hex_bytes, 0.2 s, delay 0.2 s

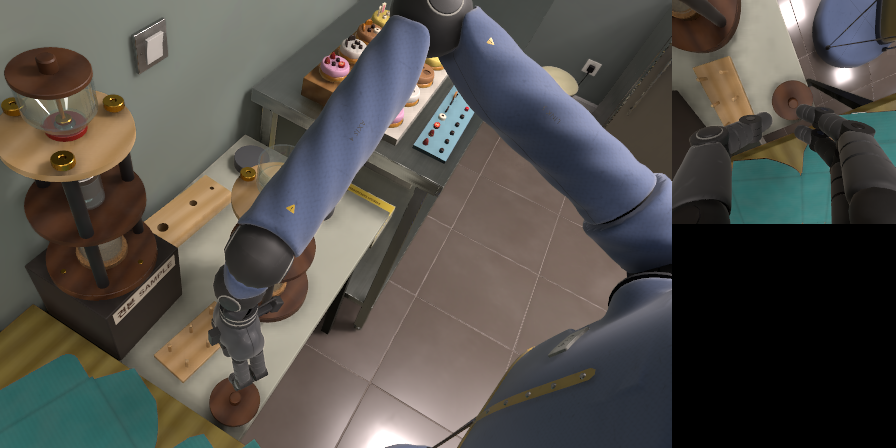R -19 921 391, 1 100 -2, 55 -2 -83, 30, tips 0 -27 177, 15 25 178, -15 26 178. Camera 1816, 14 77 62, 98 -18 0

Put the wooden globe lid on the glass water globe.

7E583F95D800800800CD0800800800800800800800800800
